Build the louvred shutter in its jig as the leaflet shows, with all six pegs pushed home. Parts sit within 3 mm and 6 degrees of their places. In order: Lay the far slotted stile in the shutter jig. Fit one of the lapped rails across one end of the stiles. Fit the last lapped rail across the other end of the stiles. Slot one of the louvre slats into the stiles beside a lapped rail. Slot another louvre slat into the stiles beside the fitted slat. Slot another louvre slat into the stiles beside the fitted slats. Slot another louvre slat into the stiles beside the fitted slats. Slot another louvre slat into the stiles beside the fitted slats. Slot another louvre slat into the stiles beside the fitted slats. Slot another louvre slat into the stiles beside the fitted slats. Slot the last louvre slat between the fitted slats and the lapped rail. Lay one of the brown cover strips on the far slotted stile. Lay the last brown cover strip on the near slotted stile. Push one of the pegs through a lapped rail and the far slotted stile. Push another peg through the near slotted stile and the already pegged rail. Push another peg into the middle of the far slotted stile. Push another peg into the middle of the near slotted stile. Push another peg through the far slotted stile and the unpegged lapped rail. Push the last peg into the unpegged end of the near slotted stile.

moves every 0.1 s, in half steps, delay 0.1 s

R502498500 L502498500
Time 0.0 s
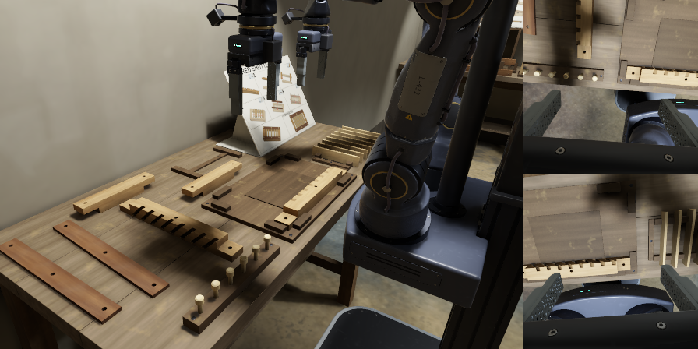C526 R533557512500600500554500584110e611494523 L497551430500600500554500584110e563496388

R502494500 L502492500
R502480500e500482500 L502480500e500482500
R504462499e502464500 L504462499e502464500
R504450499e502454500 L504450499e500454500
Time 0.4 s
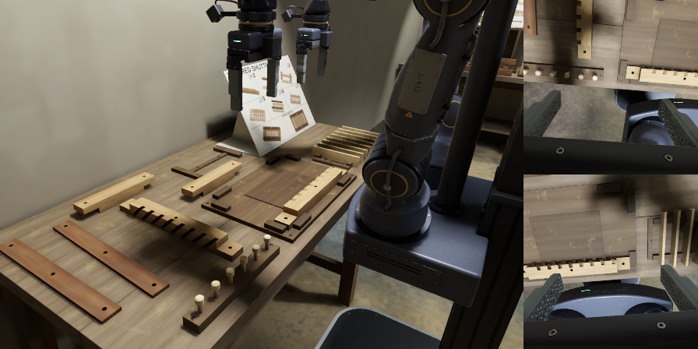C526 R533553512500600500554500584110e611490523 L497547430500600500554500584110e563493388

R504446501e500456500 L504446499e500456500
R502450500e500456500 L502450500e498458500
R502460500e500458500 L502460500e500458500
R502476498e498462500 L502474500e500462500
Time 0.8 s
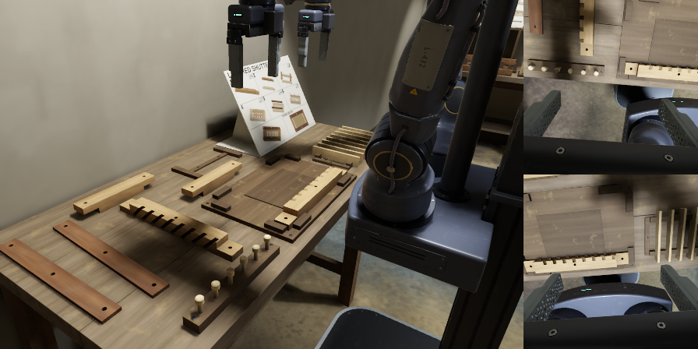C526 R533543512500600500554500584110e611481523 L497537430500600500554500584110e563484388

hold
R502498500
hold
hold
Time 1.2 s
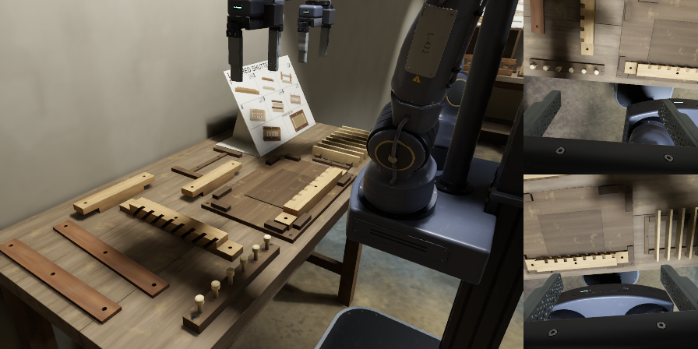C526 R533542512500600500554500584110e611479523 L497536430500600500554500584110e563481388

hold
B500504500
B502515500
B504531500
B505546500
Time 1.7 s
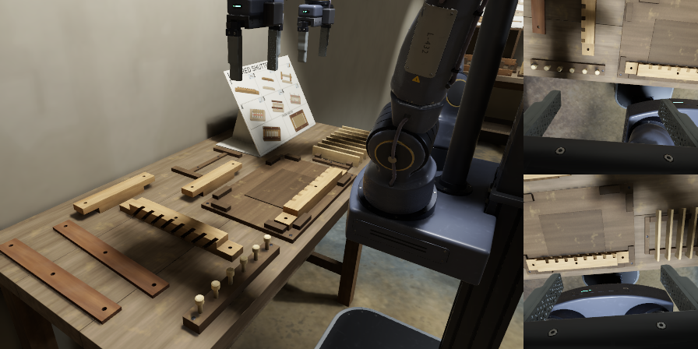C526 R532542510500600500554500584110e607479518 L496536428500600500554500584110e559481383

B506555500
B506556500
B506553500
B504542500
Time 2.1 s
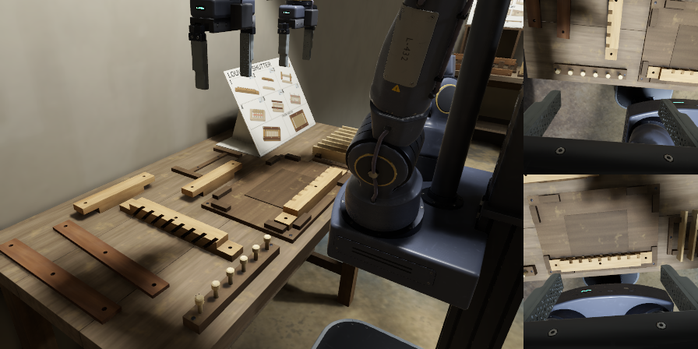C526 R517542492500600500554500584110e593479501 L480536410500600500554500584110e545481366

B503527500
hold
hold
hold
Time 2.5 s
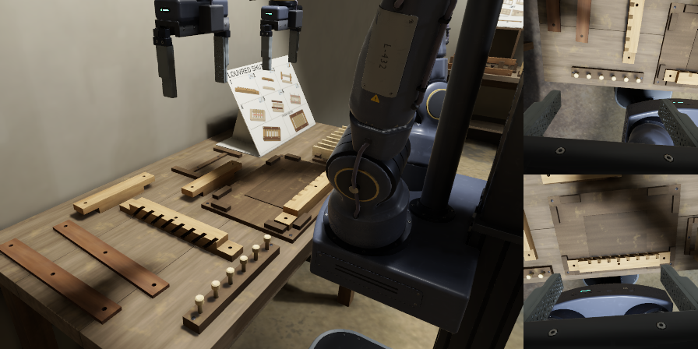C526 R511542485500600500554500584110e589479496 L475536403500600500554500584110e541481360

hold
hold
hold
hold
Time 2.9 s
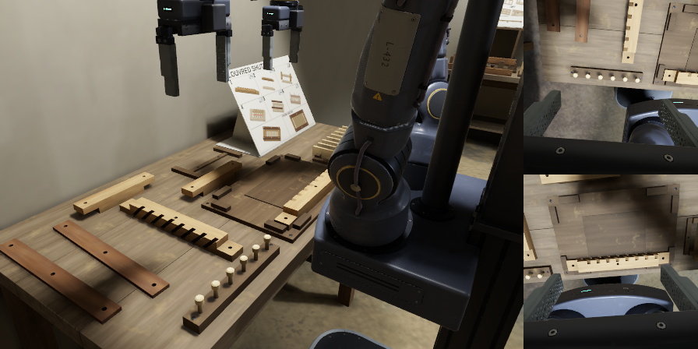C526 R511542485500600500554500584110e588479495 L475536403500600500554500584110e540481360

R514510515 L499516508500500500460
R523522532 L491536517500500500460
R535538555 L483562530500500500460
R543550568 L475580538
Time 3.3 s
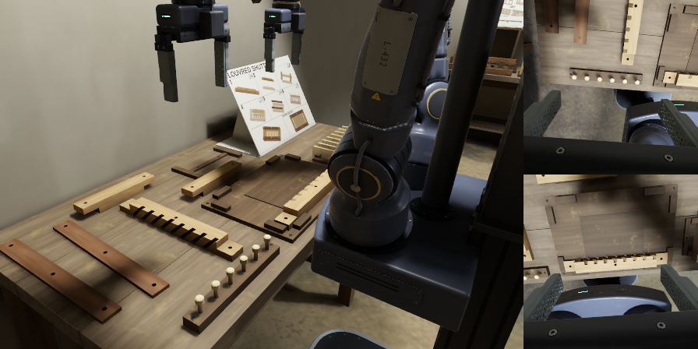C526 R514545489500600500554500584110e592479497 L473541405500600500554500584109e537481362

R552558578 L473592542500500502460
R553558580 L473594542500500502471
R553558580 L472596544
R553558580 L470596544
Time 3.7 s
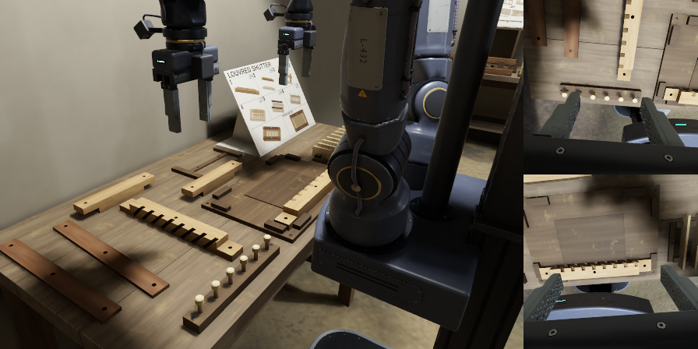C526 R524557505500600500554500584110e601479500 L467561414500600499554500584060e525481369

R551558580 L470594544
R551556580 L471594542
R551556580 L473594542
R553558580 L473596542
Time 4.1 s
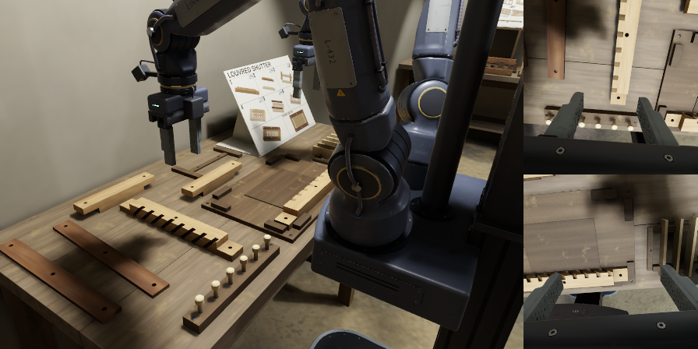C526 R535570521500600500554500584110e604480502 L461581423500600499554500584060e509484378

R552558578 L471596542
R553558580 L471596542
R553558582 L473592538
R552558578 L478582531
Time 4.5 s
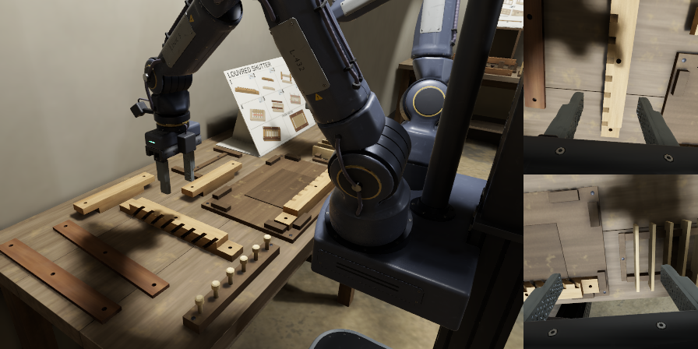C526 R545582538500600499554500584110e601481505 L455601432500600499554500584060e494492390

R550554574 L486562520
R543548566 L494538509
R534536550 L500516502
R521522530 L500504500
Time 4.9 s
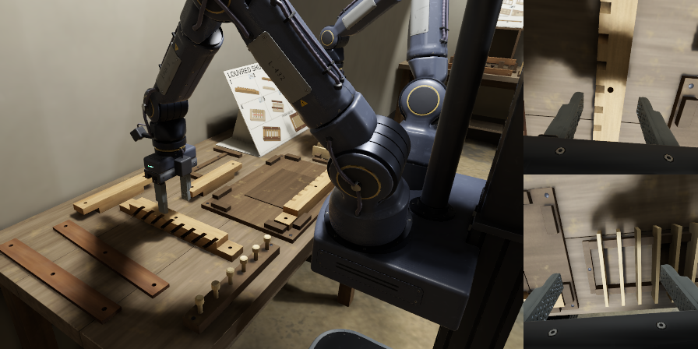C526 R555593553500600499554500584110e596483511 L453613436500600499554500584060e488497395

R510508514
hold
hold
hold
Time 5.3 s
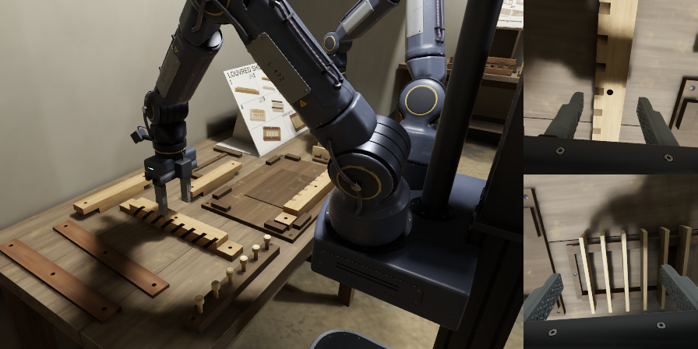C526 R557595556500600500554500584110e595484512 L452613436500600500554500584060e488497395

hold
R502498498
R503498496 L503498496
hold
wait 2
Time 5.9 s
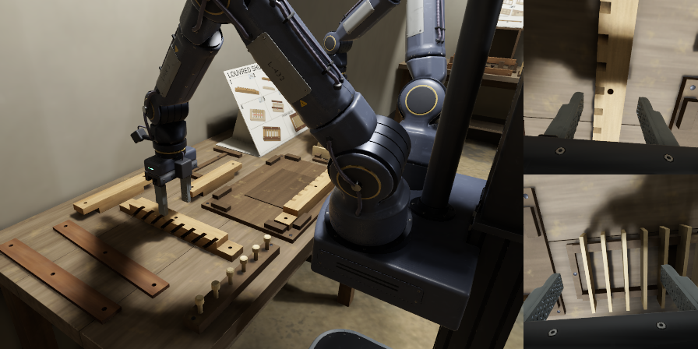C526 R557595555500600500554500584110e595484512 L453613436500600500554500584060e488497395

L500510498
L500522498
L500542498
L500552498
L502548498
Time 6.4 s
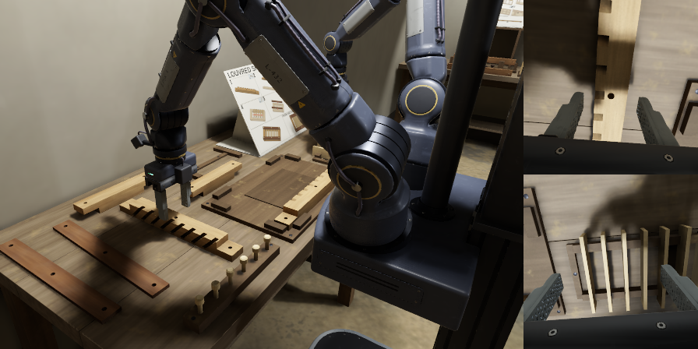C526 R557595555500600500554500584110e595484512 L452619435500600500554500584060e485501398

L502534498
R502498498
L500502498
hold
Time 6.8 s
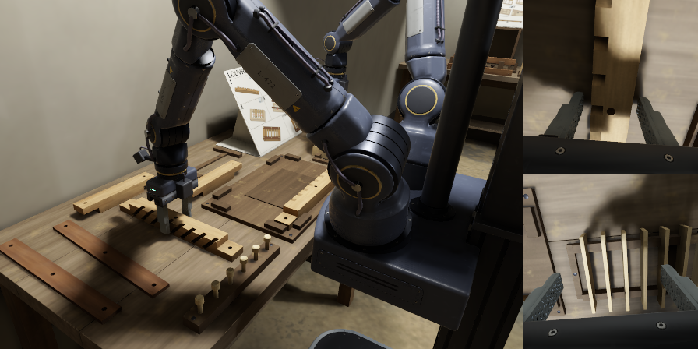C526 R557595555500600500554500584110e595484512 L452625435500600500554500584060e483503399

L500500500500500500467
hold
hold
L502498498
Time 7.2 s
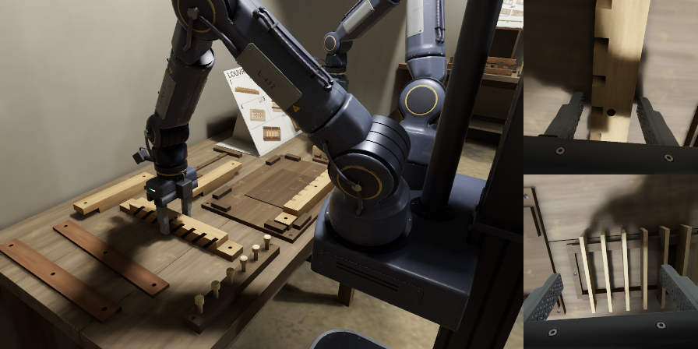C526 R557595555500600500554500584110e595484512 L452625435500600500554500584060e482503400

hold
hold
hold
hold
L500492498
